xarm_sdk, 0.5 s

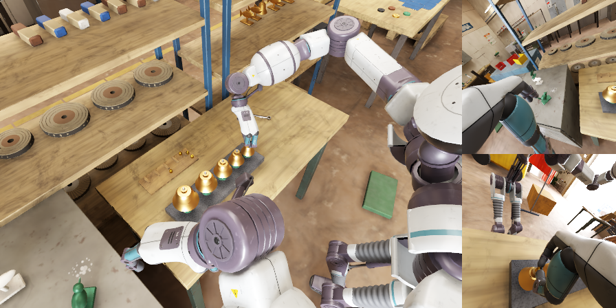R 623 -227 116, -1 -2 -100, -59 81 -1, 0, tips 23 43 133, 27 70 136, 9 56 79. L 593 399 437, 0 -1 -100, -97 -24 0, 119, tips 21 14 152, 30 -130 154, 6 -130 154. Base. Camera 445 544 992, 20 -61 -77, -94 -34 3
right.set_servo_cartesian([623.0, -227.0, 115.6, -179.5, -1.0, -144.0])
right.set_gripper_position(0)
right.move_thumb(23.1, 42.6, 133.0)
right.move_index(27.1, 70.0, 135.7)
right.move_middle(8.9, 55.7, 78.9)
left.set_servo_cartesian([593.4, 398.7, 437.1, -179.9, -0.6, -75.9])
left.set_gripper_position(850)
left.move_thumb(21.5, 13.7, 151.9)
left.move_index(29.9, -129.6, 153.6)
left.move_middle(5.8, -130.1, 154.5)
base.move(0.0, 0.0, 0.0)

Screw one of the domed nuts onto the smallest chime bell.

right.set_servo_cartesian([624.2, -230.7, 114.5, -180.0, -0.5, -195.1])
right.move_thumb(25.1, 49.6, 131.0)
right.move_index(29.1, 59.9, 129.9)
right.move_middle(8.9, 55.8, 78.9)
left.set_servo_cartesian([593.5, 398.6, 437.2, -179.9, -0.5, -75.9])
base.move(0.0, -0.1, 0.0)
